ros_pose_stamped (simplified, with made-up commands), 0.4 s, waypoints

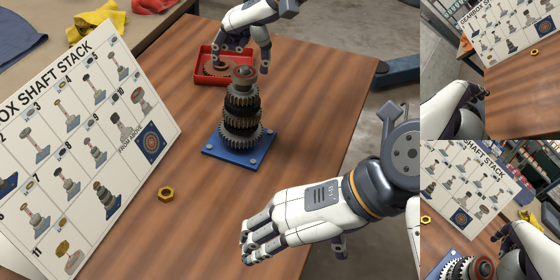R 658 -250 956, 0 0 -100, 99 -14 0, 52, tips 15 2 124, 15 94 125, 6 44 75, -10 40 66, -21 39 60. L 542 120 929, 0 0 -100, -100 0 0, 96, tips 15 12 123, 21 -106 124, 4 -106 125, -13 -107 122, -28 -104 102. Base. Camera 600 469 1435, 11 -72 -69, -99 -16 0
right_pose: {position: {x: 0.6575, y: -0.2499, z: 0.9558}, orientation: {x: 0.754, y: 0.657, z: 0.001, w: 0.002}}
right_gripper: {position: 0.0522}
right_thumb: {thumb_x: 0.0147, thumb_y: 0.0016, thumb_z: 0.1244}
right_index: {index_x: 0.0150, index_y: 0.0938, index_z: 0.1253}
right_middle: {middle_x: 0.0058, middle_y: 0.0438, middle_z: 0.0747}
right_ring: {ring_x: -0.0099, ring_y: 0.0404, ring_z: 0.0659}
right_little: {little_x: -0.0213, little_y: 0.0392, little_z: 0.0597}
left_pose: {position: {x: 0.5424, y: 0.1202, z: 0.9295}, orientation: {x: -0.707, y: 0.707, z: 0.000, w: 0.000}}
left_gripper: {position: 0.0960}
left_thumb: {thumb_x: 0.0150, thumb_y: 0.0120, thumb_z: 0.1231}
left_index: {index_x: 0.0211, index_y: -0.1056, index_z: 0.1242}
left_middle: {middle_x: 0.0040, middle_y: -0.1062, middle_z: 0.1253}
left_ring: {ring_x: -0.0126, ring_y: -0.1069, ring_z: 0.1215}
left_little: {little_x: -0.0282, little_y: -0.1044, little_z: 0.1022}
base: {forward: 0.0000, left: 0.0000, turn_left: 0.000}

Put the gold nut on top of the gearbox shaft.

right_pose: {position: {x: 0.7045, y: -0.1858, z: 0.8961}, orientation: {x: 0.726, y: 0.687, z: -0.001, w: 0.001}}
right_gripper: {position: 0.0301}
right_thumb: {thumb_x: 0.0146, thumb_y: 0.0150, thumb_z: 0.1246}
right_index: {index_x: 0.0150, index_y: 0.0802, index_z: 0.1255}
right_middle: {middle_x: 0.0058, middle_y: 0.0437, middle_z: 0.0746}
right_ring: {ring_x: -0.0100, ring_y: 0.0404, ring_z: 0.0659}
right_little: {little_x: -0.0211, little_y: 0.0393, little_z: 0.0598}
left_pose: {position: {x: 0.5429, y: 0.1206, z: 0.9290}, orientation: {x: -0.707, y: 0.707, z: 0.000, w: 0.000}}
